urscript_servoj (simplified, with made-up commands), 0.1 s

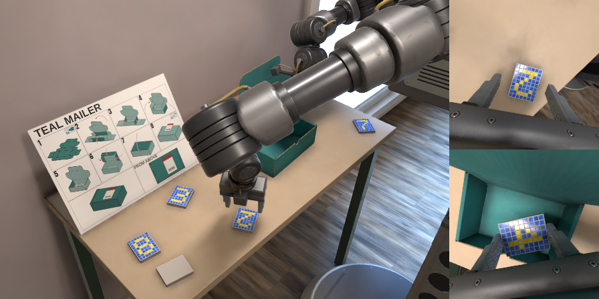R joints 62 8 -93 89 -68 -37 135, 467 2 119, 20 16 -97, 47 -88 -5, 73. L joints 55 61 -106 107 -33 -22 59, 362 342 61, 12 -24 -96, -89 -46 0, 77. Torso joints 924. Camera -104 973 875, 51 -60 -62, -76 -65 0
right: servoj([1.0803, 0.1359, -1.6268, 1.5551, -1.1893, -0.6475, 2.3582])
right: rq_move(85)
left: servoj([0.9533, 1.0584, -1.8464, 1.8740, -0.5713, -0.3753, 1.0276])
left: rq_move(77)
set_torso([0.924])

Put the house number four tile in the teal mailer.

right: servoj([1.0819, 0.0200, -1.6450, 1.4440, -1.2026, -0.6708, 2.3553])
right: rq_move(109)
left: servoj([0.9540, 1.0578, -1.8462, 1.8768, -0.5730, -0.3781, 1.0301])
